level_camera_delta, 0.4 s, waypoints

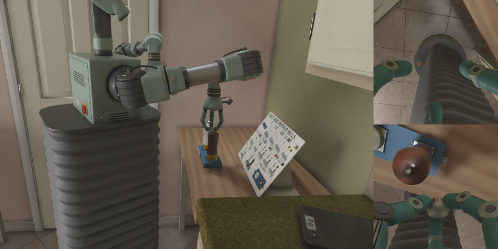R 128 399 1127, 0 100 0, -7 0 -100, 19, tips 0 -15 146, 17 9 146, -15 9 146. L -153 279 1319, 0 100 0, 100 0 0, 65, tips 0 40 146, 35 -20 146, -35 -20 146. Base. Camera 605, 1 33 95, 100 -4 0

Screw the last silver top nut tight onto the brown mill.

R507500543500491500486t500509496i487493493m514494493 L500500501500500500501t500500500i500500500m499500500 B500500500
